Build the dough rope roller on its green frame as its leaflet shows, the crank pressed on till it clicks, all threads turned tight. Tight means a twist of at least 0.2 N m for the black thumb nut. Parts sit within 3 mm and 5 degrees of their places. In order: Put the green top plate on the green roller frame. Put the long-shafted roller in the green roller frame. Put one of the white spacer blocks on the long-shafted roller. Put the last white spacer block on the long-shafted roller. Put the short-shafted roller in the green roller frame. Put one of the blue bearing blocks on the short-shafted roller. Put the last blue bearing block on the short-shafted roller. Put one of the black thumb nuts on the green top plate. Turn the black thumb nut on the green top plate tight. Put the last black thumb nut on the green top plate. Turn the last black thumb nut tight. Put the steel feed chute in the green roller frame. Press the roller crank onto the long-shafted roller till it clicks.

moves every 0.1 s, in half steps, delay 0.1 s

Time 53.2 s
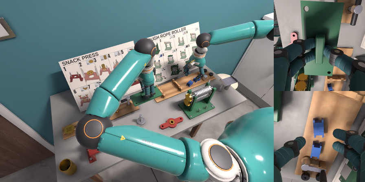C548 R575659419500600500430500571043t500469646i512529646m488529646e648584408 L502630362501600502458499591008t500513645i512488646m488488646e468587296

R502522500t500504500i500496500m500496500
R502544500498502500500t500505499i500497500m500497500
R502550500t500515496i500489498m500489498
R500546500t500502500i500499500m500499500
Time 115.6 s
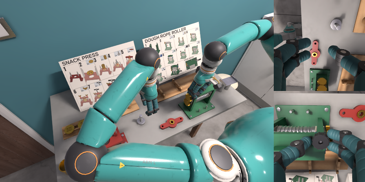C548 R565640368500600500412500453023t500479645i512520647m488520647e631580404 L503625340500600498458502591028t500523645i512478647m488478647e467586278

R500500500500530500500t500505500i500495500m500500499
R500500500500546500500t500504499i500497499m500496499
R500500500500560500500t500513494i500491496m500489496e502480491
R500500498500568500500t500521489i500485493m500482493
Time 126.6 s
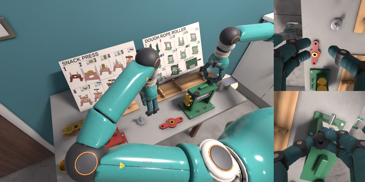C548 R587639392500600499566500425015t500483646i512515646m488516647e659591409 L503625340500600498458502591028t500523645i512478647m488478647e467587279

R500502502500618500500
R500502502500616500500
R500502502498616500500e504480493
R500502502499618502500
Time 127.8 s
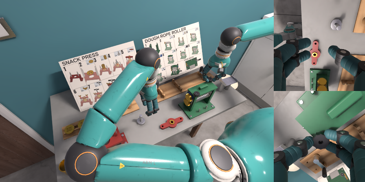C548 R588639391500600500406500533015t500484645i512516646m488516647e662579405 L503625340500600498458502591028t500523645i512478647m488478647e467587279

R499502502500616500500
R499500502500616500500
R499500502500618500500e498480490
R499502502500618502500
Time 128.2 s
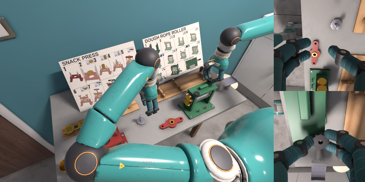C548 R587639391501600500464500593015t500483646i512516646m488516647e661575403 L503625340500600498458502591028t500523645i512478647m488478647e467586279

R499502502500618502500e501476487
R499502502498616500500
R499502502498616500500
R499502502498616500500e499478488
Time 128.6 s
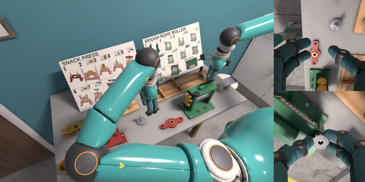C548 R587639391500600500550500587015t500483646i512515646m488516647e660570401 L503625340500600498458502591028t500523645i512478647m488478647e467586279

R499500502500608500500
R500500502500568500500
R500502502500524500500t500514494i500490496m500487495
Rt500512496i500492497m500489496
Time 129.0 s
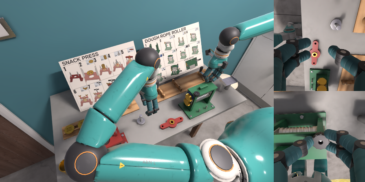C548 R587639391500600500591500541015t500483646i512515646m488516647e660566399 L503626340500600498458502591028t500523645i512478647m488478647e467586278

R500500500t500512495
Rt500510496i500493498m500491497
R500502500500498500500t500504499i500498499m500497499
R500502500500496500500t500499500i500501500m500501500
R500500500500490500500t500498500i500502500m500502500
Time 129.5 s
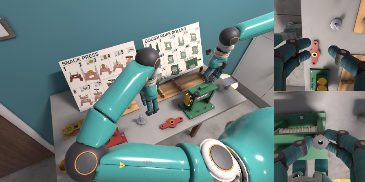C548 R587639391500600500591500541017t500482646i512516646m488517647e660566398 L503625340500600498458502591028t500523645i512478647m488478647e467586278

R500502500500478500500t500497500i500503500m500503500
R500502500500442500500t500496500i500504500m500504500
R502500500500408500500t500495500i500507500m500506500e504514507
R502500500500392500500i500505500
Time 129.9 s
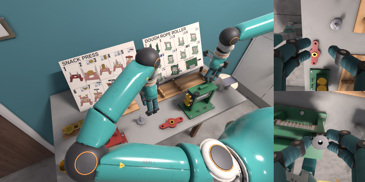C548 R587639391500600500573500568024t500479646i512520646m488520647e660568399 L503625340500600498458502591028t500523645i512478647m488478647e467586278

R501500498502390500500
R502500500502390500500m500501499e502518510
R502500500500390500500
R502500500500388500500m500499500
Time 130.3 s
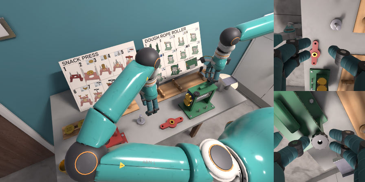C548 R587639391500600500499500600031t500476646i512524646m488524646e661572401 L503625340500600498458502591028t500523645i512478647m488478647e467586279

R502500501500388500500e502516508
R502500501502390500500
R500500502502390500500
R500502502500390498500e498518509
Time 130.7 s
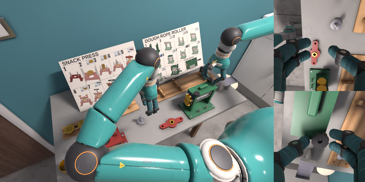C548 R588639391500600501419500558031t500476646i512524646m488523647e662577404 L503625340500600498458502591028t500523645i512478647m488478647e467586279

R500500502500390498500
R500500502502388500500
R500500502502388500500e500516506
R500500502500390500500
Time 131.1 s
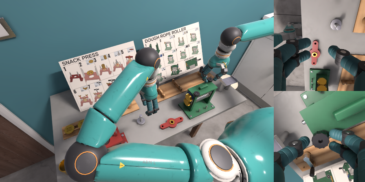C548 R588639392500600500401500488031t500476646i512524646m488523647e662580406 L503626340500600498458502591028t500523645i512478647m488478647e467586278

R499500502500390500500
R499500502502390500500e495514505
R498500500502388500500
R498500500502388500500
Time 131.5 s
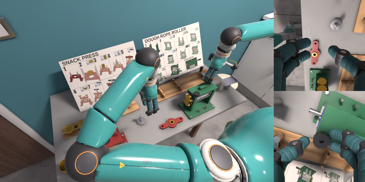C548 R588639392499600500442500418031t500476646i512524646m488523647e661584407 L503625340500600498458502591028t500523645i512478647m488478647e467586279

R498502500501390498500e491516506
R498500500501390498500
R498500500500388500500e497514505
R498500500500388500500
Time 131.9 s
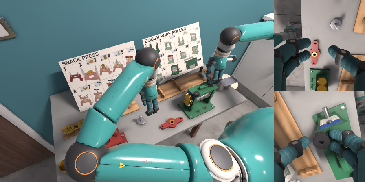C548 R587639392500600500522500402031t500476646i512524646m488523647e660588408 L503625340500600498458502591028t500523645i512478647m488478647e467586279

R498500499502390500500
R498502499502390500500e495516505
R498500499500390500500
R500500498501388498500
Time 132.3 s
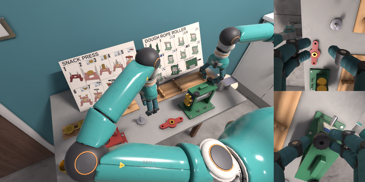C548 R587639392500600500587500451031t500476646i512524646m488523647e659591410 L503625340500600498458502591028t500523645i512478647m488478647e467586278

R501500498502396500500e495514503
R500500498500436500500
R500500500500478500500
hold
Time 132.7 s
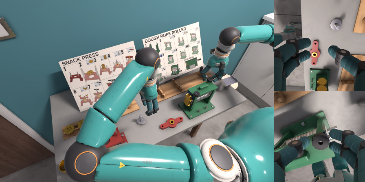C548 R587639391500600500600500509031t500476646i512524646m488523647e658594410 L503625340500600498458502591028t500523645i512478647m488478647e467586278

hold
R500500500500502500500t500505499i500496500m500496500
R500500498500506500500t500506499m500495500
R500500498500508500500t500506500m500495500
R500500500500510500500t500505500i500496500m500495500
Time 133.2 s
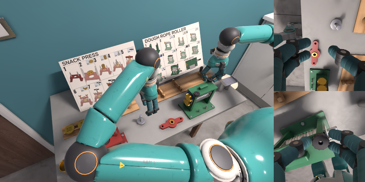C548 R587639391500600500600500507025t500479645i512521646m488521647e658594410 L503625340500600498458502591028t500523645i512478647m488478647e467586278

R500500502500520500500t500502500i500496500m500498500
R500500502500534500500t500499500i500496501m500499500
R500500502500564500500i500496500m500500499e505486497
R500500500498592500500i500495500
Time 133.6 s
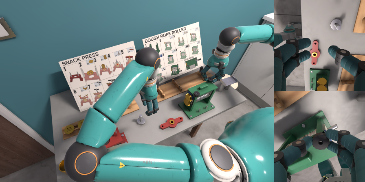C548 R587639392500600500600500492020t500481646i512517647m488519647e658594410 L503625340500600498458502591028t500523645i512478647m488478647e467586278

R500500500498606500500t500504499i500498499m500496499
R500500500498610500500t500510497i500494498m500491498e507480494
R500500500500610502500t500516494i500490496m500487496
R500500500500610502500t500516493i500488495m500486495
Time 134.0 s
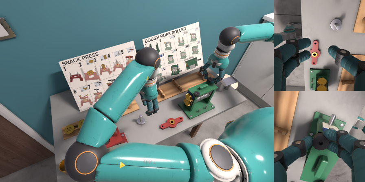C548 R587640392500600499567499426018t500482645i512515647m488519647e659590409 L503625340500600498458502591028t500523645i512478647m488478647e467586278

R500500500500610500500i500487495m500486495
R500498500498610500500e504480493
R500498500499610502500
R498498500500610502500t500515494
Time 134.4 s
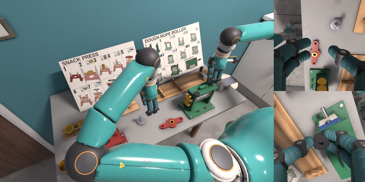C548 R588640392500600500490500401015t500483645i512515646m488518646e661587408 L503626340500600498458502591028t500523645i512478647m488478647e467586278

R498498500500608500500e502480493
R498498500500610500500
R498500500500610500500
R499500502500610502500e500480492
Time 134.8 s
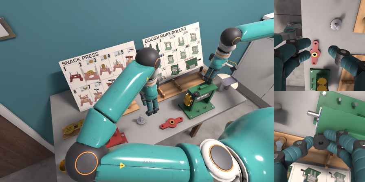C548 R588640391500600500420500440015t500483645i512515646m488517646e661583407 L503625340500600498458502591028t500523645i512478647m488478647e467587279

R499498502500610502500
R499498502500610500500
R499498502498612500500e500482492
R499500502500610502500
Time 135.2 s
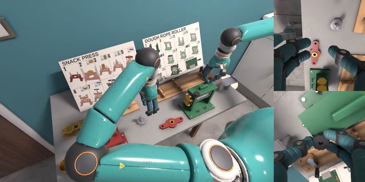C548 R588640391500600500402500518015t500483645i512514646m488517646e661579405 L503625340500600498458502591028t500523645i512478647m488478647e467586278

R500498502500610502500
R500498502500610500500e499478490
R500500502500610500500
R500500502500610500500
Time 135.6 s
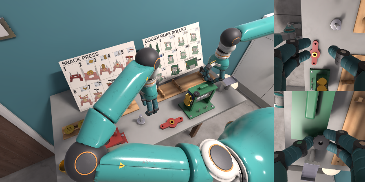C548 R587640391500600500447500585015t500483645i512514646m488517646e661575403 L503625340500600498458502591028t500523645i512478647m488478647e467586279

R500498502498610500500e499480490
R500498502498610500500
R500500500500610500500
R500500500500610500500e497478486
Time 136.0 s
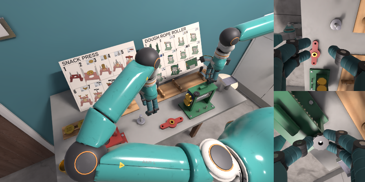C548 R587640391500600500527500596015t500483645i512514646m488517646e661571401 L503625340500600498458502591028t500523645i512478647m488478647e467586278

R500498500500610500500
R500498500500602500500
R502500500498564500500
R501500498
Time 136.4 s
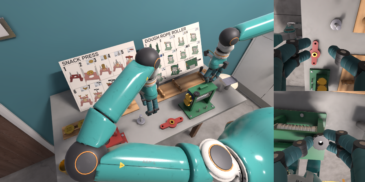C548 R587640391500600500589500546015t500483645i512514646m488517646e660567399 L503626340500600498458502591028t500523645i512478647m488478647e467587279

hold
hold
Rt500508497i500494498m500493498
R500498498500494500500t500499500i500499500m500499500
R500498498500488500500t500498500i500501500m500501500
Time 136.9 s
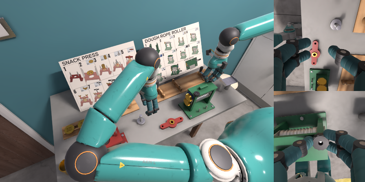C548 R587640392500600500593500537016t500483645i512514646m488517646e660567399 L503625340500600498458502591028t500523645i512478647m488478647e467586279

R501500498500476500500t500497500i500503500m500503500e498498499
R501500498502442500500t500497500i500503500m500504500
R501500498502408500500t500495500i500507500m500506500
R501500498500392498500i500507500m500506500
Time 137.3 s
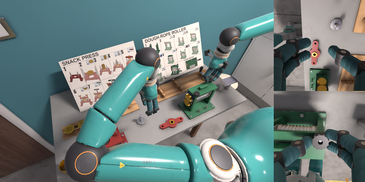C548 R587639391500600500582500558022t500480645i512518647m488520647e660567399 L503625340500600498458502591028t500523645i512478647m488478647e467586279

R502500500500388500500i500505500m500502500e501518510
R502500500502388500500i500502500
R502500500502388500500
R502502501500388500500e502522510
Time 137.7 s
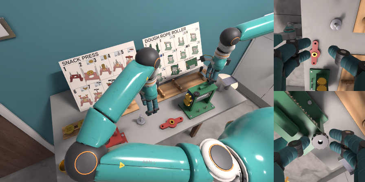C548 R587639391500600500512500599031t500476646i512524647m488524647e661572402 L503625340500600498458502591028t500523645i512478647m488478647e467586278

R502500501500388500500
R502500501502390500500e502516508
R500500502502390500500
R500500502501388498500
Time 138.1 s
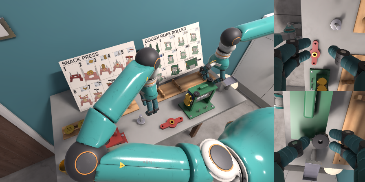C548 R588640391500600500434500575031t500476646i512524647m488524647e662576404 L503625340500600498458502591028t500523645i512478647m488478647e467586278

R500500502500388498500e500516506
R500500502500388500500
R500500502500390500500
R500500502502390500500e498516507
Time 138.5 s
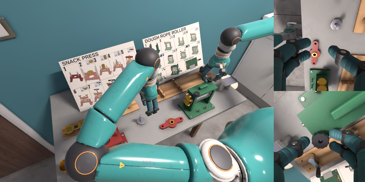C548 R588640391500600500400500500031t500476646i512524647m488524647e662580405 L503626340500600498458502591028t500523645i512478647m488478647e467587279

R499500502502388500500
R498500500502388500500
R498502500501388498500e493514506
R498500500501388498500
